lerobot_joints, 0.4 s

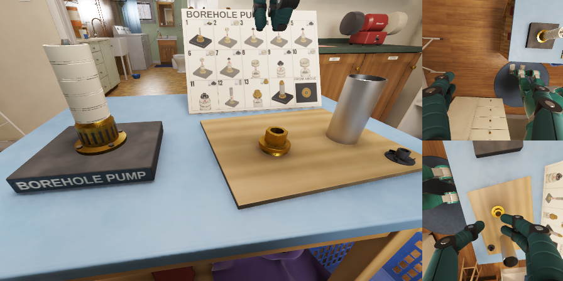R joints 124 65 -84 111 108 -86 77, 450 -128 226, 1 0 -100, 100 -8 1, 27, tips 0 -23 145, 12 22 146, -12 22 147. L joints 34 138 0 68 -47 115 -96, 342 509 491, 0 -1 -100, 0 -100 1, 126, tips 0 75 145, 12 -74 147, -12 -74 147. Torso joints 415. Base. Head -8 31. Camera 189 -12 208, 85 -11 -52, -13 -99 0
{"right_j1.pos": 123.9, "right_j2.pos": 65.0, "right_j3.pos": -83.5, "right_j4.pos": 111.4, "right_j5.pos": 108.1, "right_j6.pos": -86.1, "right_j7.pos": 77.1, "right_grip.pos": 22, "right_thumb_x.pos": 0.0, "right_thumb_y.pos": -22.6, "right_thumb_z.pos": 145.4, "right_index_x.pos": 11.5, "right_index_y.pos": 21.7, "right_index_z.pos": 146.5, "right_middle_x.pos": -11.5, "right_middle_y.pos": 21.7, "right_middle_z.pos": 146.8, "left_j1.pos": 33.5, "left_j2.pos": 138.2, "left_j3.pos": 0.4, "left_j4.pos": 68.5, "left_j5.pos": -47.5, "left_j6.pos": 115.4, "left_j7.pos": -96.0, "left_grip.pos": 100, "left_thumb_x.pos": 0.0, "left_thumb_y.pos": 75.1, "left_thumb_z.pos": 145.4, "left_index_x.pos": 11.5, "left_index_y.pos": -74.1, "left_index_z.pos": 146.5, "left_middle_x.pos": -11.5, "left_middle_y.pos": -74.1, "left_middle_z.pos": 146.5, "t1.pos": 414.7, "forward.pos": 0.0, "left.pos": 0.0, "turn_left.pos": 0.0, "pan.pos": -7.6, "tilt.pos": 31.1}

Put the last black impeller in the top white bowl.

{"right_j1.pos": 121.4, "right_j2.pos": 85.1, "right_j3.pos": -84.3, "right_j4.pos": 118.5, "right_j5.pos": 108.5, "right_j6.pos": -87.8, "right_j7.pos": 67.1, "right_grip.pos": 22, "right_thumb_x.pos": 0.0, "right_thumb_y.pos": -22.7, "right_thumb_z.pos": 145.3, "right_index_x.pos": 11.5, "right_index_y.pos": 21.6, "right_index_z.pos": 146.6, "right_middle_x.pos": -11.5, "right_middle_y.pos": 21.6, "right_middle_z.pos": 146.9, "left_j1.pos": 33.7, "left_j2.pos": 138.3, "left_j3.pos": 0.5, "left_j4.pos": 68.2, "left_j5.pos": -47.5, "left_j6.pos": 115.6, "left_j7.pos": -96.1, "left_grip.pos": 100, "left_thumb_x.pos": 0.0, "left_thumb_y.pos": 75.1, "left_thumb_z.pos": 145.4, "left_index_x.pos": 11.5, "left_index_y.pos": -74.1, "left_index_z.pos": 146.5, "left_middle_x.pos": -11.5, "left_middle_y.pos": -74.1, "left_middle_z.pos": 146.5, "t1.pos": 414.2, "forward.pos": -0.1, "left.pos": 0.2, "turn_left.pos": 0.0, "pan.pos": -7.6, "tilt.pos": 31.1}
